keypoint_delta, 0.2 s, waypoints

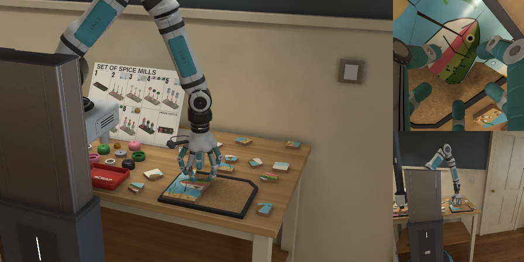R 9 729 1351, 1 100 0, 52 0 85, 72, tips 0 -44 146, 44 -14 147, 26 35 147, -26 36 146, -42 -14 146. Base. Camera 781, 0 40 92, 100 1 0

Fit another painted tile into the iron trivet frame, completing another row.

R507469531485499505514499495t500500500i499500499m500500500r500500500l500500500 B500500500
